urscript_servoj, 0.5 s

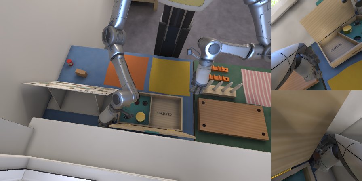R joints 40 14 -48 59 1 -74 87, 737 -170 40, 0 0 -100, 79 -61 0, 25, tips 15 31 134, 25 72 136, 7 72 135, -11 68 131. L joints 11 47 -61 139 -5 -95 83, 413 206 155, -1 0 -100, -98 -20 1, 26, tips 15 -29 134, 25 -71 135, 6 -72 135, -11 -73 131. Torso joints 882. Base. Camera 876 33 926, -39 -14 -91, -34 94 1
servoj([0.6927, 0.2403, -0.8357, 1.0368, 0.0232, -1.2942, 1.5221]) # right
rq_move(194) # right
set_thumb([0.015, 0.031, 0.134]) # right
set_index([0.025, 0.072, 0.136]) # right
set_middle([0.007, 0.072, 0.135]) # right
set_ring([-0.011, 0.068, 0.131]) # right
servoj([0.1981, 0.8282, -1.0666, 2.4329, -0.0957, -1.6624, 1.4490]) # left
rq_move(190) # left
set_thumb([0.015, -0.029, 0.134]) # left
set_index([0.025, -0.071, 0.135]) # left
set_middle([0.006, -0.072, 0.135]) # left
set_ring([-0.011, -0.073, 0.131]) # left
set_torso([0.882])
set_base([0.000, 0.000, 0.0000])

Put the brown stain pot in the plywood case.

servoj([0.7122, 0.2397, -0.8009, 1.1290, 0.0176, -1.4740, 1.5861]) # right
rq_move(232) # right
set_thumb([0.019, 0.062, 0.122]) # right
set_index([0.022, 0.051, 0.129]) # right
set_middle([0.006, 0.063, 0.132]) # right
set_ring([-0.011, 0.066, 0.131]) # right
servoj([0.1994, 0.8285, -1.0656, 2.4366, -0.0939, -1.6664, 1.4484]) # left
set_index([0.025, -0.072, 0.135]) # left
set_torso([0.881])
set_base([0.000, 0.000, -0.0001])
